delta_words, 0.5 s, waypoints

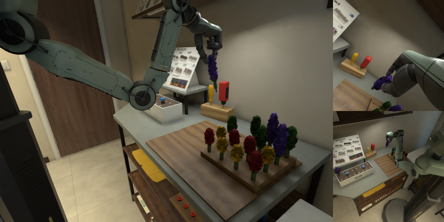R 183 69 780, 21 98 6, 83 -21 52, 16, tips 19 31 148, 21 78 150, 8 54 75, -13 51 67. Base. Camera 446, -3 35 93, 100 8 0

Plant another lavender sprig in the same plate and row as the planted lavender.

R left 102 down 28 away 168 tipaway 3 ccw 1 tipleft 2 close 15t501512497i502489497m500499501r500499501 B500500500
